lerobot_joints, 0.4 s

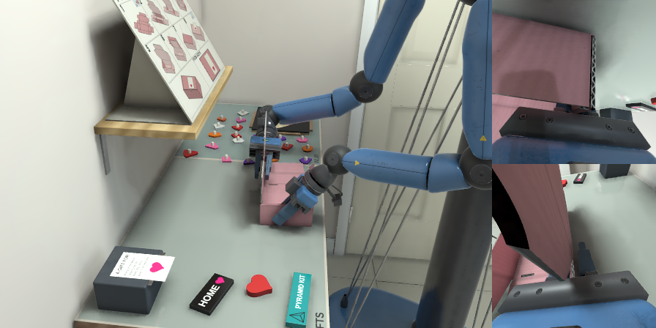R joints 12 7 65 61 -88 68, 463 -97 45, 6 88 -47, 100 -4 5, 20. L joints -31 -19 101 -24 -51 40, 413 99 26, 62 0 -78, 1 100 0, 13. Torso joints 771. Base. Camera 443 1093 704, 5 -88 -47, -100 -6 1
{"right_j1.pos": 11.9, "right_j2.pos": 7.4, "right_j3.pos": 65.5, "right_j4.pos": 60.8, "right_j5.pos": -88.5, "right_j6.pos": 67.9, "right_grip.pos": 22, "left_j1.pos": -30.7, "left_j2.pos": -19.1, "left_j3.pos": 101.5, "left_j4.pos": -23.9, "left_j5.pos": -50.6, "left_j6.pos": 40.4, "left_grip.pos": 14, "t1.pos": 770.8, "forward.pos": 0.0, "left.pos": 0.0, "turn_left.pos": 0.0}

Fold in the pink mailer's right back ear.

{"right_j1.pos": 16.6, "right_j2.pos": 7.7, "right_j3.pos": 71.4, "right_j4.pos": 51.5, "right_j5.pos": -93.8, "right_j6.pos": 70.6, "right_grip.pos": 64, "left_j1.pos": -30.0, "left_j2.pos": -19.2, "left_j3.pos": 101.6, "left_j4.pos": -22.8, "left_j5.pos": -50.6, "left_j6.pos": 39.2, "left_grip.pos": 0, "t1.pos": 770.8, "forward.pos": 0.1, "left.pos": 0.0, "turn_left.pos": 0.0}
